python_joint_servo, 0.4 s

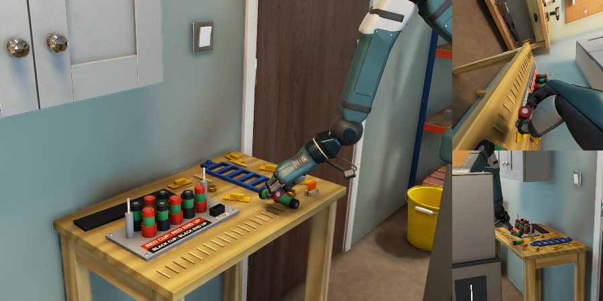R joints 48 40 128 -38 -45, 394 -393 60, -9 -54 -84, 97 -24 5, 10, tips 16 29 124, 16 65 125, 7 44 67. Torso joints 657. Base. Camera 1378 305 628, -70 -62 -35, -67 75 2
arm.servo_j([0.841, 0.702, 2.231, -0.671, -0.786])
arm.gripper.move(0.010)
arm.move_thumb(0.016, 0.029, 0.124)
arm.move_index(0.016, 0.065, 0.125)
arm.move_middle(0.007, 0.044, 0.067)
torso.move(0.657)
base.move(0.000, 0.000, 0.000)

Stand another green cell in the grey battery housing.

arm.servo_j([0.847, 0.560, 2.040, -0.294, -0.261])
arm.gripper.move(0.000)
arm.move_thumb(0.017, 0.042, 0.120)
arm.move_index(0.017, 0.052, 0.122)
arm.move_middle(0.007, 0.044, 0.064)
base.move(0.000, 0.000, -0.001)
